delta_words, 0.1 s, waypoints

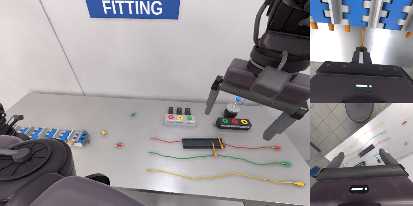R 179 227 185, 0 100 0, -82 0 57, 110. L -627 617 313, 0 100 0, 100 0 -8, 10. Base. Camera 670, 0 69 73, 100 0 0

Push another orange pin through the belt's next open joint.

R right 0 tipaway 0 L right 1 away 8 tipaway 0 close 10 B500500500
